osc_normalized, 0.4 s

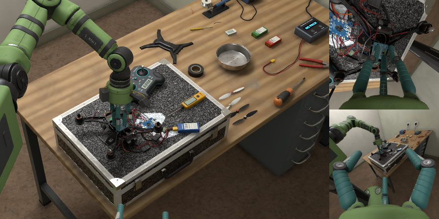R 492 -96 1188, -14 99 -7, 94 16 30, 102. L 325 391 928, 2 -27 -96, 8 -96 27, 25. Camera 621 -748 2250, -9 68 -73, 99 17 3

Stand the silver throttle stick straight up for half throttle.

[0.000, 0.000, 0.000, 0.000, 0.000, 0.000, -1.00, 0.038, 0.016, 0.230, 0.016, 0.000, 0.027, 0.44]
